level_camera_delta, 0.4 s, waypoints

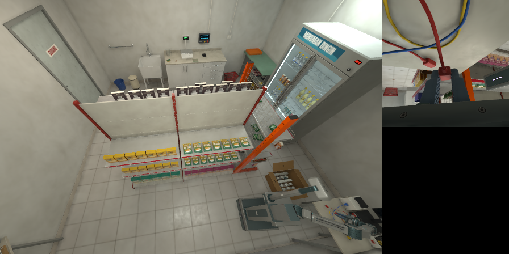R 1702 1731 17, -40 75 53, -81 -1 -59, 17. Base. Camera 1804, 1 82 57, 100 -2 0

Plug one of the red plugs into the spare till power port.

R529495500501557500483 B500500500
